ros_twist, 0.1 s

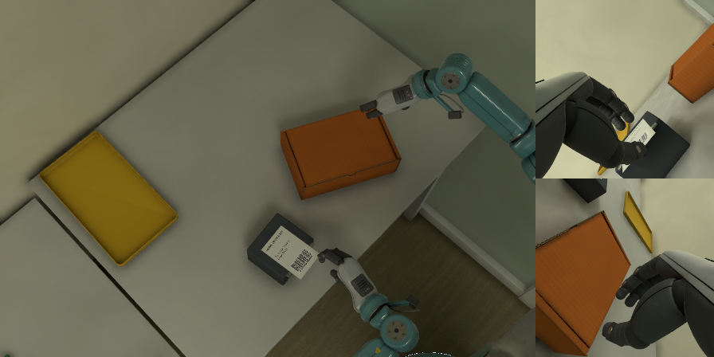R 687 -285 920, 37 -9 -93, 37 93 5, 34, tips 15 22 124, 21 71 125, 4 72 125. L 492 57 875, 63 6 -77, -77 12 -62, 28, tips 15 -25 124, 21 -68 125, 4 -68 126. Base. Camera 304 393 2180, 31 -26 -92, -66 -75 -1

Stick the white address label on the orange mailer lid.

right_twist: {linear: {x: 0.000, y: 0.000, z: 0.000}, angular: {x: 0.00, y: 0.00, z: 0.00}}
right_gripper: {position: 0.034}
right_thumb: {thumb_x: 0.000, thumb_y: 0.000, thumb_z: 0.000}
right_index: {index_x: 0.000, index_y: 0.000, index_z: 0.000}
right_middle: {middle_x: 0.000, middle_y: 0.000, middle_z: 0.000}
left_twist: {linear: {x: -0.030, y: 0.046, z: -0.030}, angular: {x: -0.34, y: -0.19, z: 0.62}}
left_gripper: {position: 0.028}
left_thumb: {thumb_x: 0.000, thumb_y: 0.000, thumb_z: 0.000}
left_index: {index_x: 0.000, index_y: 0.000, index_z: 0.000}
left_middle: {middle_x: 0.000, middle_y: 0.000, middle_z: 0.000}
cmd_vel: {linear: {x: 0.000, y: 0.000}, angular: {z: 0.00}}
